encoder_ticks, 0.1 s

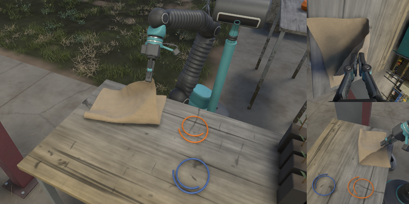R joints -2 -29 105 20 75 49, 364 86 137, 46 34 -82, 59 57 57, 2. Torso joints 155. Camera 823 641 662, -49 -56 -67, -77 64 3
2028,1721,3238,2275,2902,2609,2,155

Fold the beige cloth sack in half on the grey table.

2026,1705,3245,2271,2897,2636,0,155
